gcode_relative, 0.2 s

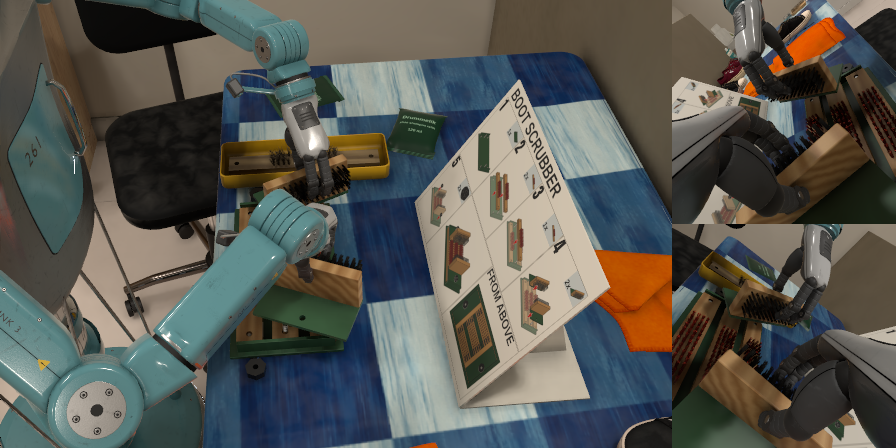R 492 -88 886, 2 3 -100, 41 91 3, 37, tips 15 20 124, 24 72 126, 7 72 125. L 493 86 884, 2 -3 -100, -40 92 -3, 37, tips 15 -20 124, 24 -72 125, 6 -72 125. Base. Camera 488 -765 1677, 4 69 -73, 100 -7 -2

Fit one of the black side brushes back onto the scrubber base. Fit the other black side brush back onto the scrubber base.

T1 G91 G1 X-26.0 Y8.2 Z-3.1 A0.3 B-0.1 C12.2 S21.6
T2 G91 G1 X-25.1 Y-7.8 Z-3.5 A-0.1 B-0.3 C-11.9 S22.1
